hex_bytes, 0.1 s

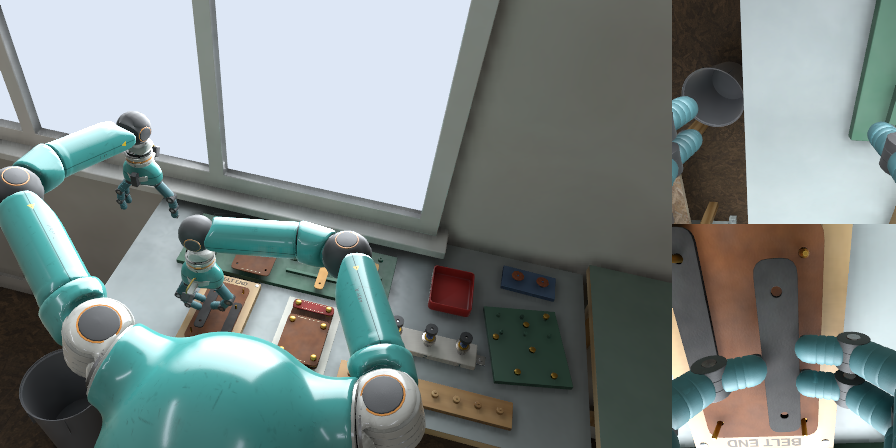R -212 1116 824, 0 100 0, -97 0 23, 16, tips 0 -19 129, 12 14 131, -12 14 131. L -377 1048 1060, -1 100 1, 97 1 -24, 108, tips 0 64 145, 12 -62 147, -12 -62 147. Base. Camera 1158, 5 71 70, 100 -7 0

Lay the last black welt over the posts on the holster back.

83A84180B800800800FE1800800800800800800800800800800800800800800800241800800800800800800800800800800800800
